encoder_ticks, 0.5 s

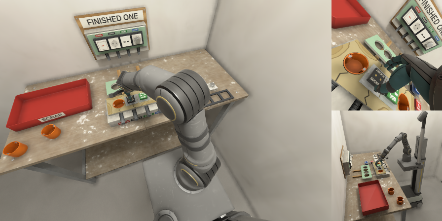R joints -26 17 -4 108 -31 24 48, 520 159 106, 0 0 -100, 100 -1 0, 54, tips 13 6 104, 20 72 105, 6 73 106. Torso joints 530. Base. Camera 7 135 641, 54 -20 -82, -34 -94 0
1755,2239,2004,3272,1695,2324,2591,54,13,6,104,20,72,105,6,73,106,530,0,0,2048

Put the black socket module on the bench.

1731,2276,1976,3287,1656,2277,2643,54,13,6,105,20,72,105,6,72,106,530,0,0,2048
